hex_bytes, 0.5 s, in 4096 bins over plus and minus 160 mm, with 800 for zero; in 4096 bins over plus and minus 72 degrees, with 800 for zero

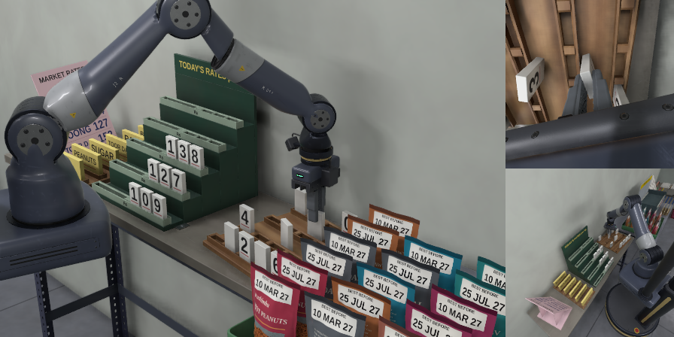R 120 693 1480, 1 100 0, 64 0 77, 11. Base. Camera 762, -1 37 93, 100 2 0

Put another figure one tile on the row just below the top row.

81580449D8017FF81CFFF800800800
